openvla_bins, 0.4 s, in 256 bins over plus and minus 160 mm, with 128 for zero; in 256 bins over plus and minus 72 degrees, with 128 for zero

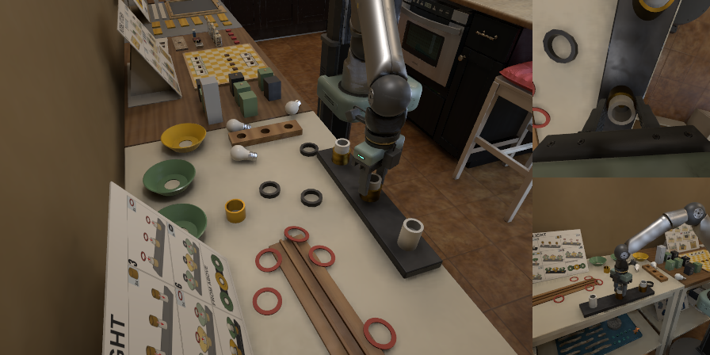R 243 16 802, 4 76 65, 79 -42 44, 46. Base. Camera 1424, -3 -76 -65

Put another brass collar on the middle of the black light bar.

128 131 130 128 128 128 83 128 128 128
